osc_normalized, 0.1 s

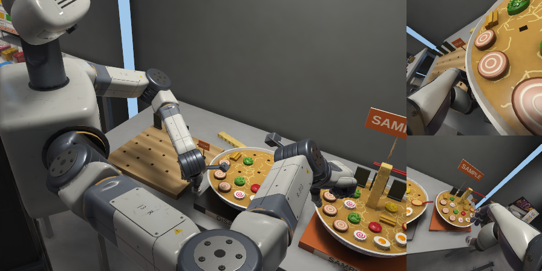R 580 -328 311, 21 2 -98, 97 9 21, 35, tips 15 22 125, 24 71 125, 7 71 125, -10 40 66, -22 39 60. L 447 107 15, -1 0 -100, -42 -91 1, 26, tips 15 -28 124, 24 -69 125, 6 -68 125, -10 -41 57, -22 -41 51. Base. Camera 44 -757 888, 36 74 -56, 91 -42 3

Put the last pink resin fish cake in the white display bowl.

[0.000, 0.000, 0.000, 0.000, 0.000, 0.000, 0.27, 0.000, 0.000, 0.000, 0.000, 0.000, 0.000, 0.000, 0.000, 0.000, 0.000, 0.000, 0.000, 0.000, 0.000, 0.000, 0.001, -0.002, 0.116, -0.002, -0.002, -0.029, 0.77, 0.000, 0.000, 0.000, 0.000, 0.000, 0.000, 0.000, 0.000, 0.000, 0.002, -0.011, -0.003, 0.000, 0.000, 0.000, 0.000, 0.000, 0.000]
